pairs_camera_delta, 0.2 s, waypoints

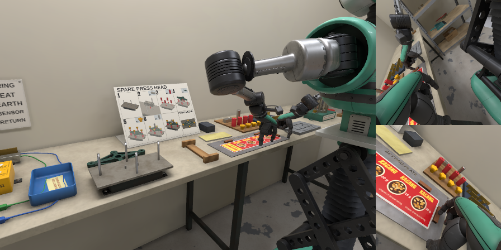R 511 47 1195, -2 95 33, -56 -28 78, 40, tips 15 9 124, 15 84 125, 6 43 74, -10 40 66, -21 39 60. L 347 71 968, -3 95 31, -81 16 -56, 42, tips 15 -7 125, 15 -86 125, 7 -44 74, -10 -40 66, -22 -39 60. Base. Camera 424, 3 -95 -31

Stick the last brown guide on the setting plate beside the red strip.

R: position x=+1 y=+2 z=+0 rotation rx=-0.9 ry=+0.1 rz=-0.7 grip=-1 thumb thumb_x=+0 thumb_y=+0 thumb_z=+0 index index_x=+2 index_y=+1 index_z=+1 middle middle_x=+0 middle_y=+0 middle_z=+0 ring ring_x=+0 ring_y=+0 ring_z=+0 little little_x=+0 little_y=+0 little_z=+0 | L: position x=-1 y=+0 z=+1 rotation rx=-0.1 ry=+0.0 rz=+0.0 thumb thumb_x=+0 thumb_y=+0 thumb_z=+0 index index_x=+0 index_y=+0 index_z=+0 middle middle_x=+0 middle_y=+0 middle_z=+0 ring ring_x=+0 ring_y=+0 ring_z=+0 little little_x=+0 little_y=+0 little_z=+0 | base forward=+0 left=+0 turn_left=+0.0
